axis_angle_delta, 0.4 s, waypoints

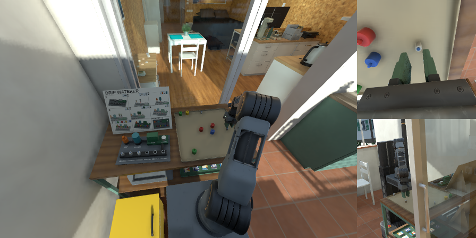R 505 -255 65, 0 0 -100, -1 -100 0, 26. Base. Head -7 47. Camera 19 156 693, 68 -8 -73, -12 -99 0

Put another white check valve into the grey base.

position: 0.2 -0.5 -0.4; rotation: -0.91 -0.37 -0.17 0.3
